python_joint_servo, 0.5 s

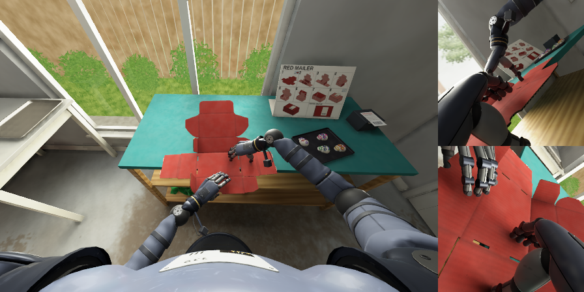R joints 34 32 -47 88 71 -62 -54, 515 -111 816, 11 0 -99, 14 99 1, 84, tips 15 -3 124, 21 96 125, 4 96 125, -12 96 122, -28 97 106. L joints -17 16 -29 103 101 -14 -99, 380 -16 797, 49 -51 -71, -49 51 -71, 83, tips 15 2 124, 21 -95 126, 4 -96 125, -12 -96 122, -28 -97 106. Torso joints 745. Base. Head 0 53. Camera 118 0 1449, 61 0 -79, 0 -100 0
right.servo_j([0.592, 0.566, -0.826, 1.528, 1.234, -1.079, -0.935])
right.gripper.move(0.084)
right.move_thumb(0.015, -0.003, 0.124)
right.move_index(0.021, 0.096, 0.125)
right.move_middle(0.004, 0.096, 0.125)
right.move_ring(-0.012, 0.096, 0.122)
right.move_little(-0.028, 0.097, 0.106)
left.servo_j([-0.304, 0.273, -0.511, 1.791, 1.759, -0.251, -1.720])
left.gripper.move(0.083)
left.move_thumb(0.015, 0.002, 0.124)
left.move_index(0.021, -0.095, 0.126)
left.move_middle(0.004, -0.096, 0.125)
left.move_ring(-0.012, -0.096, 0.122)
left.move_little(-0.028, -0.097, 0.106)
torso.move(0.745)
base.move(0.000, 0.000, 0.000)
head.move(0.000, 0.921)

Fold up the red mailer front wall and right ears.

right.servo_j([0.576, 0.547, -0.831, 1.465, 1.250, -1.052, -0.994])
right.gripper.move(0.069)
right.move_thumb(0.014, 0.008, 0.126)
right.move_index(0.021, 0.097, 0.125)
left.servo_j([-0.298, 0.235, -0.443, 1.912, 1.059, -0.443, -1.041])
left.gripper.move(0.082)
left.move_middle(0.004, -0.095, 0.125)
